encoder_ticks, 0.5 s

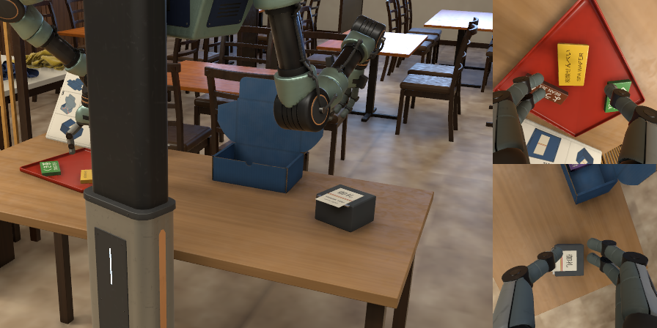R joints 7 7 114 30 -112 15, 447 -183 287, 9 35 -93, 100 -4 8, 33, tips 0 -26 146, 12 25 147, -12 25 147. L joints -52 57 105 34 -51 -16, 170 495 94, 0 14 -99, -77 63 9, 84, tips 0 51 146, 12 -50 146, -12 -50 147. Torso joints 935. Base. Camera -994 -1011 715, 74 58 -33, 62 -78 3
2127,2128,3341,2387,771,2216,33,0,-26,146,12,25,147,-12,25,147,1461,2697,3246,2439,1467,1871,84,0,51,146,12,-50,146,-12,-50,147,935,0,0,2048

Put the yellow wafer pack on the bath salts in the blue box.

2127,2129,3340,2388,771,2216,34,0,-26,146,12,25,147,-12,25,147,1565,2583,3093,2543,1492,1634,81,0,49,146,12,-48,147,-12,-48,146,935,0,0,2048
